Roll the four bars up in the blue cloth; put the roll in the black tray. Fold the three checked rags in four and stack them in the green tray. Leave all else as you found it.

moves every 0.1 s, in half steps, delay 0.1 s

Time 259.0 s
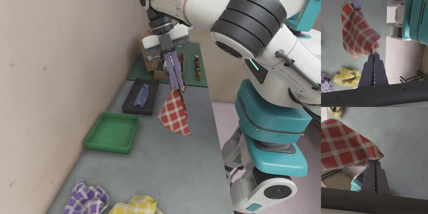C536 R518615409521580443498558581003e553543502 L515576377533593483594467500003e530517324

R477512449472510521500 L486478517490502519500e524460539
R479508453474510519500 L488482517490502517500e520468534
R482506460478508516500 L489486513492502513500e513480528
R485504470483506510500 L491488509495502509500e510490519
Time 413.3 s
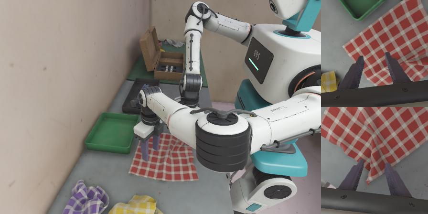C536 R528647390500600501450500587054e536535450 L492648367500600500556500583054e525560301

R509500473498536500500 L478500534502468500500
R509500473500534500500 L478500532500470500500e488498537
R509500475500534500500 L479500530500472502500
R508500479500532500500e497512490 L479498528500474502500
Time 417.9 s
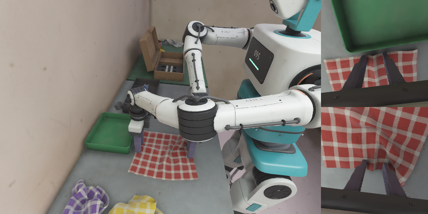C536 R535660379500600500506500600041e533551442 L480660385500600500514500599042e520568326

hold
hold
R500504500500500500504
hold
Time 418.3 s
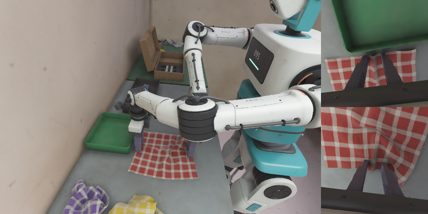C536 R535660379500600500506500600034e533551442 L480660385500600500514500599035e520568326

hold
R500504500500500500495 L502504500500500500494
hold
R500504500500500500494
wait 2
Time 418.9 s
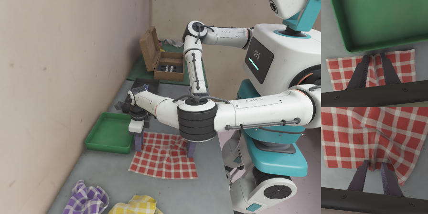C536 R535660379500600500506500600029e533551442 L480660385499600500514500599030e520568326

hold
R500504500500500500494 L500504498500500498494
hold
hold
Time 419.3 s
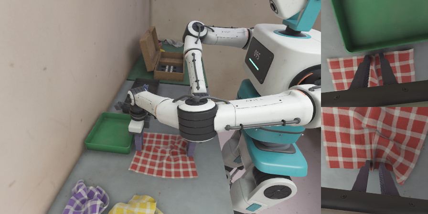C536 R535660379500600500506500600023e533551442 L480660385500600500514500599024e520568326

hold
R500504500500500498495 L500504500500500500494
hold
R500504500500500500500
hold
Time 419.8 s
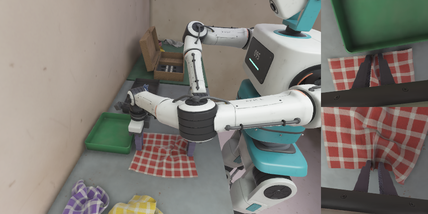C536 R535660379500600500506500600019e533551442 L480660385500600500514500599018e520568326

R498504500500500500493 L502504500500500500494
hold
hold
hold
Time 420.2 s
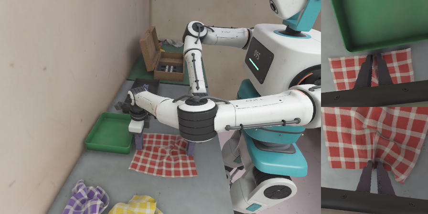C536 R535660379500600500506500600013e533551442 L480660385500600500514500599013e520568325

R500504502500500500494 L502504500500500500494
R498502502500500500494 L502504500500500500494
hold
L500502500
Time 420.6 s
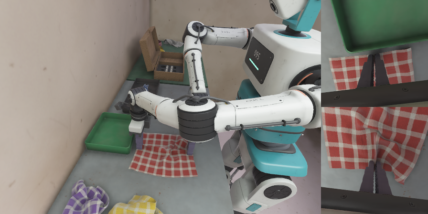C536 R535660379500600500506500600005e533551442 L480660385499600500514500599005e520568325

R500502500500500500495
hold
L502502500500500498495
hold
hold
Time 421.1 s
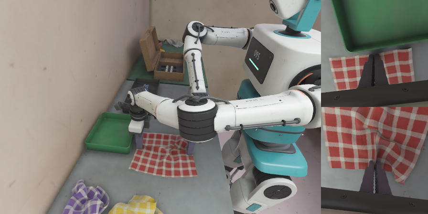C536 R535660379500600500506500600003e533551442 L480660384500600500514500599003e520568325

hold
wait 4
R502494500 L500494500
R506484501 L500484500
R510470499 L500468500
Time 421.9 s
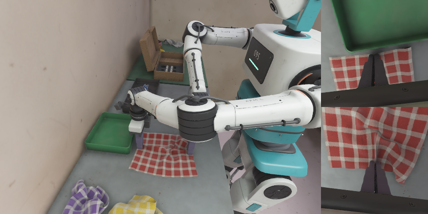C536 R535659379500600500506500600003e533551442 L480659385500600500514500599003e520568325

R514458500 L500458500
R516452498 L500452500
R514450498 L500452498
R513448493 L501446494
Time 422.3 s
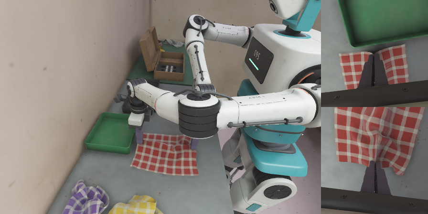C536 R538650378500600500506500600003e534546444 L480650385500600500514500599003e519564324

R511444489500502500500e508462499 L501442492
R510436485502504500500 L500436486500498500500
R508432479502504498500 L500432480498496500500
R507434477500504498500 L500432478
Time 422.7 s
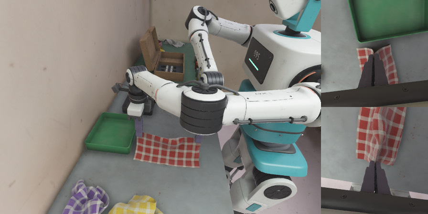C536 R540636376500600500508500600003e535538444 L480636382500600500513500599003e520557320

R504440478500504500500 L498440480500498500500
R504454482500504500500 L500456484500498500500
R504470486 L499470488
R501486494 L501486494500498498500
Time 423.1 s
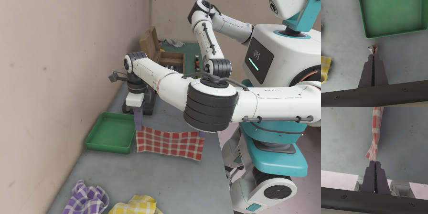C536 R541625371500600500511500599003e537533442 L480625378500600500512500599003e521551315

L500496498
R500500500
hold
hold
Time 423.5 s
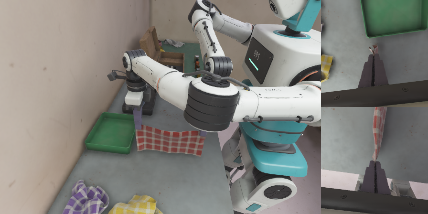C536 R541624371500600500511500599003e537532442 L480624378500600500511500599003e521550315

hold
hold
hold
hold
